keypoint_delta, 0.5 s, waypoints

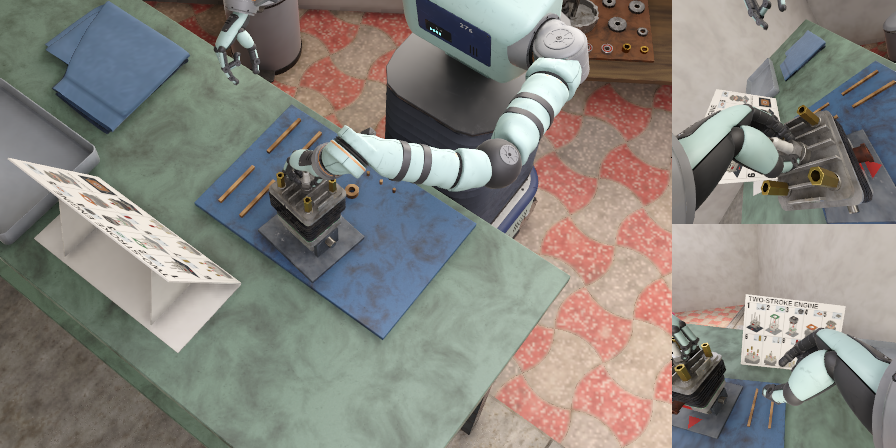R -201 1406 1109, 34 79 -51, -83 0 -56, 19, tips 13 17 105, 13 61 106, 5 37 62. L -80 1482 915, 0 100 1, 91 1 -41, 14, tips 12 -27 104, 20 -54 105, 5 -53 104. Base. Camera 1719, -2 87 48, 100 2 0

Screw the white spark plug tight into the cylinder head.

R500500501504499503497499498t500501500i500499500m500500500 L500500503486499503515499498t504486495i499508497m500505498 B500500500
